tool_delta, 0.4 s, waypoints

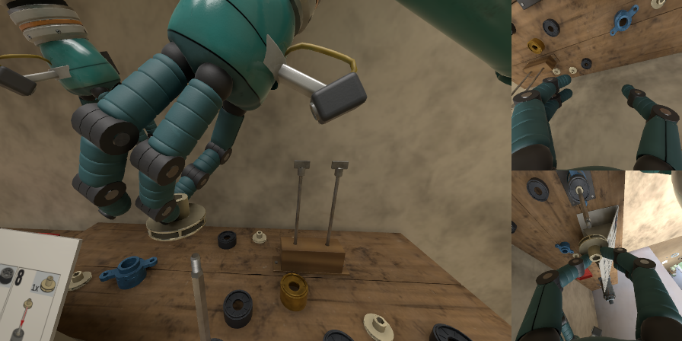R -68 57 127, -50 86 -5, -23 -19 -96, 20, tips 0 -15 145, 12 12 145, -12 33 147. L -219 41 305, 17 92 34, -91 1 41, 73, tips 0 46 145, 12 -45 147, -12 -44 147. Base. Head 3 17. Camera 373, 0 29 96, 100 0 0

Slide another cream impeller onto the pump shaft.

R512498503506499506485t500505498i500491496m500500500 L491494531496500487501t500500500i500499500m500500500 B500500500 E500500
